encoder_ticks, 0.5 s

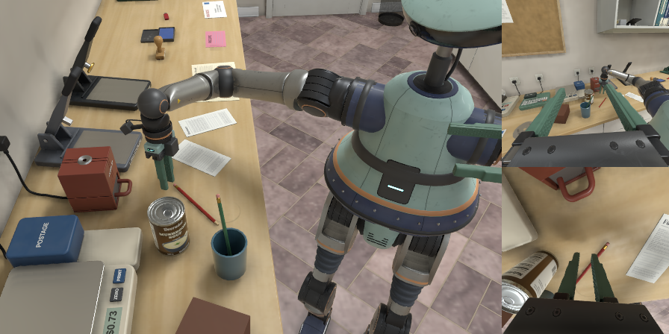R joints -34 72 52 102 -97 104 82, 308 -530 72, 8 6 -99, -99 -12 -9, 22. L joints 62 22 3 131 -84 84 17, 315 67 430, 24 -97 -7, -97 -24 5, 80. Torso joints 411. Camera 879 0 847, -64 -33 -69, -45 89 0
1660,2873,2639,3213,941,3234,2986,22,2754,2301,2077,3543,1091,3008,2243,80,411

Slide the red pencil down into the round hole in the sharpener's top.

1623,2805,2666,3220,1114,3203,3223,22,2755,2301,2077,3542,1091,3008,2244,80,410
